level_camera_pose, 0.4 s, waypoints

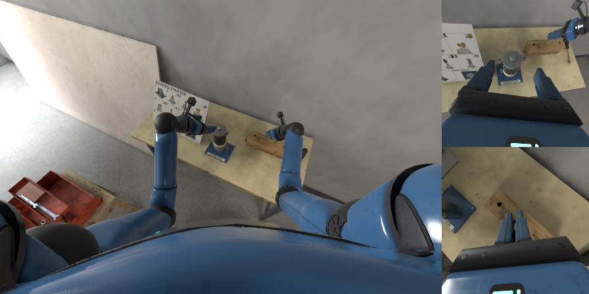R 282 763 550, -24 82 52, 91 0 42, 9. L -67 559 455, 50 67 55, 74 0 -68, 80. Base. Camera 922, 0 86 51, 100 0 0
R571691388476582552591500542009 L483640364550567555574500432080 B500500500

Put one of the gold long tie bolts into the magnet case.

R571656388476582552591500542000
